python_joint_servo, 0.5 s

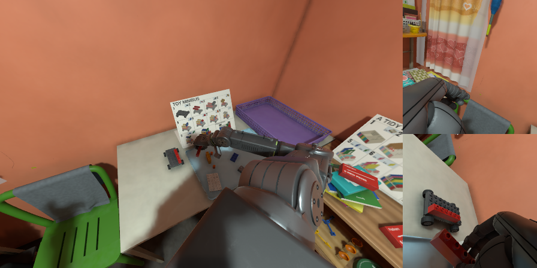R joints -36 59 19 115 53 -33 -14, 418 -420 869, 27 -17 -95, 89 42 18, 11, tips 13 26 104, 19 50 105, 5 50 105, -8 34 48, -18 34 43. L joints -23 68 56 128 89 -65 68, 427 344 1199, 35 -72 -60, -90 -43 -1, 81, tips 13 10 103, 18 -89 104, 3 -89 105, -11 -90 102, -24 -88 86. Torso joints 752. Base. Head -50 44. Camera 104 -63 1427, 47 -55 -69, -76 -65 0
right.servo_j([-0.637, 1.028, 0.333, 2.009, 0.927, -0.580, -0.240])
right.gripper.move(0.011)
right.move_thumb(0.013, 0.026, 0.104)
right.move_index(0.019, 0.050, 0.105)
right.move_middle(0.005, 0.050, 0.105)
right.move_ring(-0.008, 0.034, 0.048)
right.move_little(-0.018, 0.034, 0.043)
left.servo_j([-0.395, 1.180, 0.970, 2.236, 1.551, -1.132, 1.186])
left.gripper.move(0.081)
left.move_thumb(0.013, 0.010, 0.103)
left.move_index(0.018, -0.089, 0.104)
left.move_middle(0.003, -0.089, 0.105)
left.move_ring(-0.011, -0.090, 0.102)
left.move_little(-0.024, -0.088, 0.086)
torso.move(0.752)
base.move(0.000, 0.000, 0.000)
head.move(-0.868, 0.761)

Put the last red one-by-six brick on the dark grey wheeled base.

right.servo_j([0.120, 1.092, -0.334, 1.746, 1.358, -0.766, -0.728])
right.gripper.move(0.000)
right.move_thumb(0.013, 0.037, 0.101)
right.move_index(0.019, 0.043, 0.103)
right.move_middle(0.004, 0.045, 0.103)
right.move_little(-0.017, 0.033, 0.044)
left.servo_j([-0.395, 1.179, 0.971, 2.236, 1.552, -1.133, 1.185])
